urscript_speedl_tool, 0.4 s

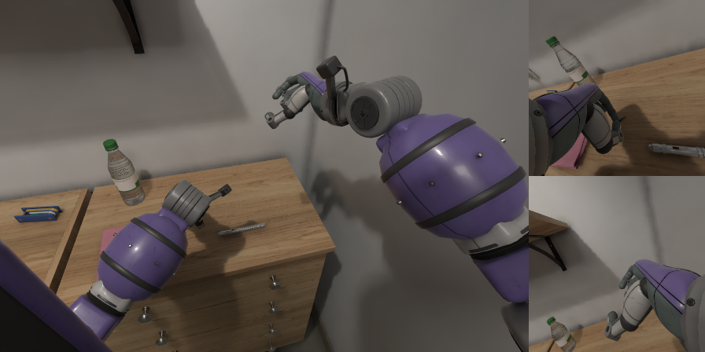R 10 217 465, -79 54 28, 20 -21 96, 31, tips 16 14 110, 16 76 108, 6 44 75, -10 40 66. L -182 537 449, 11 99 13, 67 2 -74, 0, tips 18 -39 106, 19 -51 108, 6 -43 68, -10 -41 60. Camera 585, 0 64 77, 100 0 0

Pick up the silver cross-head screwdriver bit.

speedl(in_tool([-0.099, -0.040, 0.196, 0.21, -0.56, -0.34]), a=5) # right
rq_move(208) # right
set_thumb([0.001, 0.016, 0.001]) # right
set_index([0.001, -0.014, 0.001]) # right
set_middle([0.000, 0.000, 0.000]) # right
set_ring([0.000, 0.000, 0.000]) # right
speedl(in_tool([0.001, -0.056, -0.189, 0.10, 0.12, 0.51]), a=5) # left
rq_move(255) # left
set_thumb([0.000, 0.000, 0.000]) # left
set_index([0.000, 0.000, 0.000]) # left
set_middle([0.000, 0.000, 0.000]) # left
set_ring([0.000, 0.000, 0.000]) # left
